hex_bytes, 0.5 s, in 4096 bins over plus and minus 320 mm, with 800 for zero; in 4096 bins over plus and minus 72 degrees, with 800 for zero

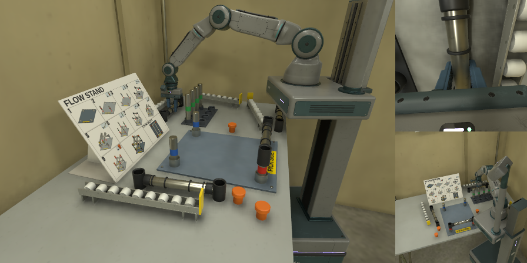R -141 456 1244, 0 100 0, -96 0 28, 27. Base. Camera 1227, 0 43 90, 100 0 0

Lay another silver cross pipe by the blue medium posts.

8197EC687800800800FF1800800800
